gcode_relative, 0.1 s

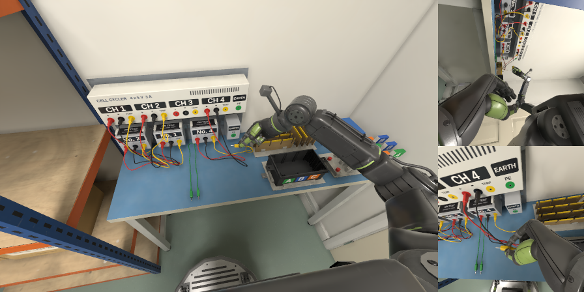R 478 -151 172, -18 72 -67, 84 -24 -49, 0, tips 14 37 124, 17 57 126, 7 45 62, -10 43 56, -22 42 51. L 70 212 48, -6 -75 66, -96 22 15, 10, tips 15 -34 125, 21 -59 126, 4 -59 126, -13 -60 122, -28 -62 109. Base. Head -9 49. Camera 97 -12 610, 65 -10 -75, -15 -99 0

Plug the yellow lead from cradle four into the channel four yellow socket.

T1 G91 G1 X6.1 Y2.7 Z6.6 A2.4 B4.7 C-7.8 S0.0
T2 G91 G1 X0.0 Y0.0 Z0.0 A0.0 B0.0 C0.0 S9.8
